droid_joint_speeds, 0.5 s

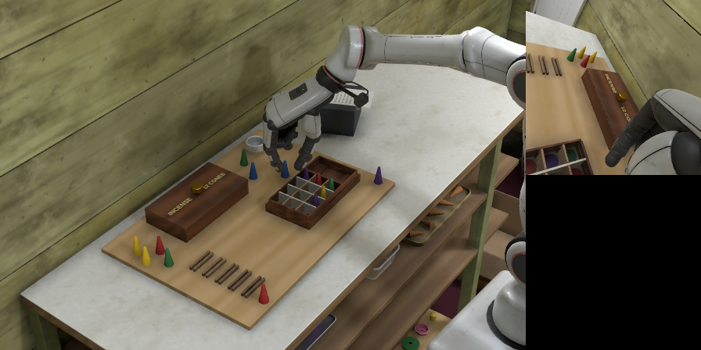R joints 3 5 103 23 62 -89, 606 97 98, 2 3 -100, 65 76 4, 6, tips 21 47 177, 22 87 178, 9 62 105, -14 57 92, -30 56 84. Torso joints 304. Camera -393 1241 1182, 55 -59 -59, -74 -68 -2

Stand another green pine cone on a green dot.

[0.02, 0.61, -0.76, -0.13, 0.09, 0.18, 0.96, 0.000, 0.000, 0.000, 0.000, 0.000, 0.000, 0.000, 0.000, 0.000, 0.000, 0.000, 0.000, 0.000, 0.000, 0.000, 0.000]
